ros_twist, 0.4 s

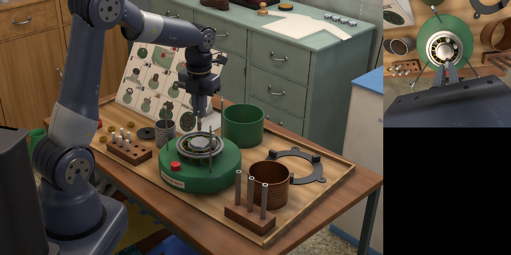R 443 -204 218, 0 0 -100, -25 -97 0, 10. Base. Camera -803 -616 946, 81 28 -51, 32 -95 -2

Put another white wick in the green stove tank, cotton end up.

twist: {linear: {x: -0.047, y: -0.055, z: -0.049}, angular: {x: 0.00, y: 0.00, z: 0.00}}
gripper: {position: 0.000}
cmd_vel: {linear: {x: 0.000, y: 0.000}, angular: {z: 0.000}}
